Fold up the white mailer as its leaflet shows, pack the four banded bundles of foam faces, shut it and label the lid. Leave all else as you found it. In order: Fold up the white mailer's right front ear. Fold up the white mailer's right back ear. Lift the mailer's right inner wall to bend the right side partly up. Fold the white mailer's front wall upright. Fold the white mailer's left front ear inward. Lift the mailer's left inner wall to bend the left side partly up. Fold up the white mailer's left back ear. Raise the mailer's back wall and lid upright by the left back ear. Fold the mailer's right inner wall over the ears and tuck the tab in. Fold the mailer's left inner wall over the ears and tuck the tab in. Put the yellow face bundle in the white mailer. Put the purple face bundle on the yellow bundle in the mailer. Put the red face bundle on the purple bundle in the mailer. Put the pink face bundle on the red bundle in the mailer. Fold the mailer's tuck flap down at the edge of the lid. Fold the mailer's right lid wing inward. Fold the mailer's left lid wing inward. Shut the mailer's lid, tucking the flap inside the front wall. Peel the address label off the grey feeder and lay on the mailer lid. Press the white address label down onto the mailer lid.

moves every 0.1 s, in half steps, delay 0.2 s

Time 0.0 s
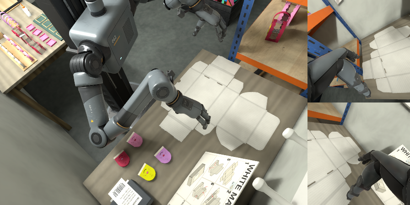C560 R512679333500600500594500466096t517487622i529606624m506607625r482607621e419684318 L538661420499600501406499534096t517513622i529394623m506393625r482393621e515656509

hold
R500494500 L500494500
R500480500e502482499 L500480500e500482500
R500464500e500464500 L500464500e500464500
R498456501e498456501 L498456501e500456500
R498460501e498458501 L498460501e498458501
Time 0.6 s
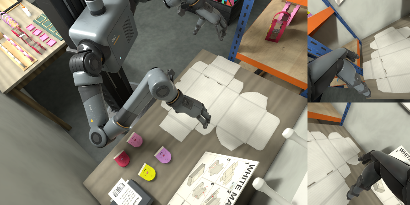C560 R513676333500600500594500466096t517487622i529606624m506607625r482607621e420683318 L538658420499600501406499534096t517513622i529394623m506393625r482393621e515654509

R500472500e496468502 L500472500e499468503
hold
hold
hold
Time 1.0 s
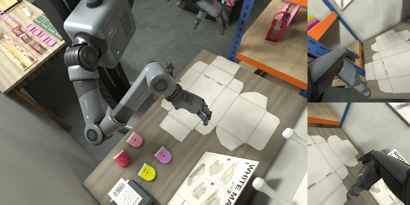C560 R512669333500600500594500466096t517487622i529606624m506607625r482607621e419674318 L538651420499600501406499534096t517513622i529394623m506393625r482393621e515645509

hold
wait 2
Rm500491501r500497501
Rm500466493r502477499
Rm500445472r505443481
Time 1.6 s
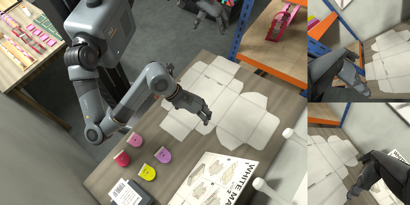C560 R512669333500600500594500466096t517487622i529606623m506607625r482607621e419674318 L538651420499600501406499534096t517513622i529394623m506393625r482393621e515645509

Ri500499500m500449457r505440456
Rm500471462r503460450
Rm500491479
Rm500497492r500498487
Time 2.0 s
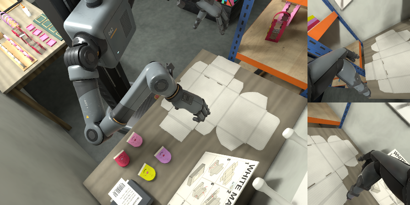C560 R512669333500600500594500466075t517487622i529606624m506553600r487553604e419674318 L538651420499600501406499534096t517513622i529394623m506393625r482393621e515645509

Rm500500495r500500494
R502502504500498500500t500504501i499491501m500500496 L500502500500502500500t500497501i500503501m500504500r500504500
R507508514500488500500t500509502i499486502 L505510497500510500500t500491502i499509501m500509500r501509500
R515514526501478497500t500511501i499484497 L511520495500520500500t500489501i499511501m500512500r501512500
